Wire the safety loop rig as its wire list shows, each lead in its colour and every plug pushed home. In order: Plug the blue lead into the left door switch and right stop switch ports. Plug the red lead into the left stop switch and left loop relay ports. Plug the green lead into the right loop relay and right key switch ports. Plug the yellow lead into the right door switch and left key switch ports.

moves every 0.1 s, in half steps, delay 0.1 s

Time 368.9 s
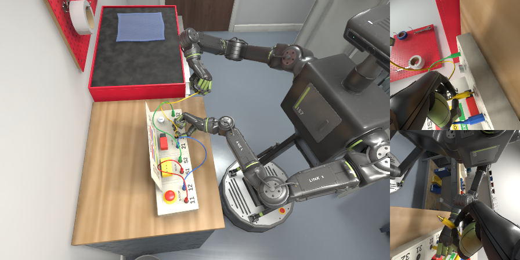C559 R513683404473577442584488447000t518537606i519555607m506545562r490543556l478542551e561681473 L491707370419541458550511414000t517464606i519445608m507455563r490457556l478458550e574678301

hold
hold
hold
hold
hold
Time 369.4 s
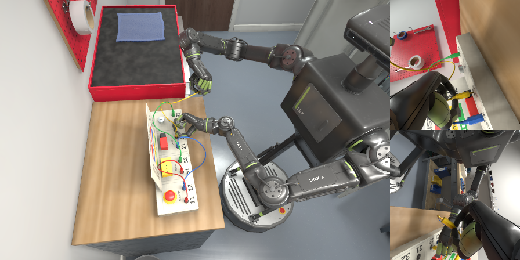C559 R513683404474577442584488447000t518537606i519555607m506545562r490543556l478542551e561681473 L491707370419541458550511414000t517464606i519445608m507455563r490457556l478458550e574678301

hold
L503504497t501493497i501507496r500500501l500500501
L503508497t502489495i502511494m500500501e507516505
L503514497t503486493i503513492e511526506
L506520498e512526508
L506522498m500499499r500500499
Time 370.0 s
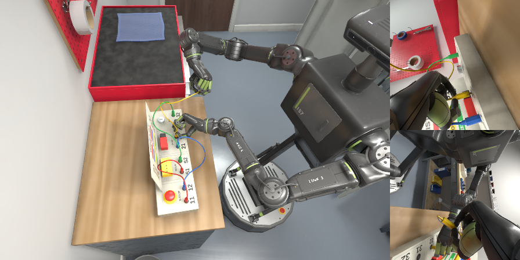C559 R513683404473577442584488447000t518537606i519555607m506545562r490543556l478542551e561681473 L491708370419541458550512414000t516463606i519446607m507456564r490457557l478458551e575681302

L506526498500500500500
L506534498
L506540498
L507538499
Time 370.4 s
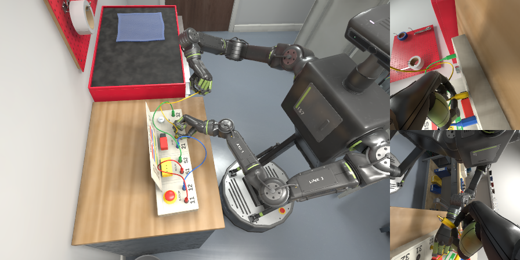C559 R514683404473577442584489447000t518537606i519555607m506545562r490543556l478542551e561681472 L491710370418539459550513414000t515463606i519446607m507455563r490457556l478458551e577683303

L507540499
hold
L506534498
L503518495
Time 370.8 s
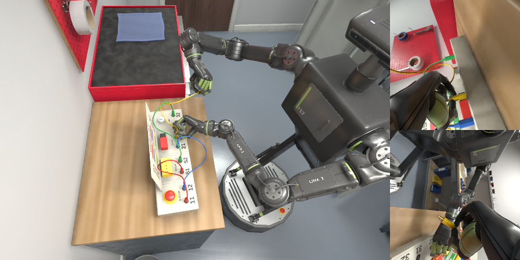C559 R514683404473577442584489447000t518537606i519555607m506545562r490543556l478542551e561681472 L492712370418540459550513414000t510463605i519445608m507455563r490457556l478458551e577684303

L503506495
L503498495
L503490495
Rt501504499i501495497 L503490495
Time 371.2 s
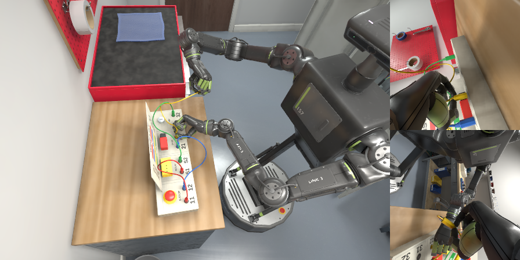C559 R513683404474577442584488447000t518537606i519555607m506545562r490543556l478542551e561681472 L491711370419541459550512414000t512463605i519445608m507455563r490457556l478458551e577683303

hold
Lt504488493i503512493
Lt504486492i503513492
hold
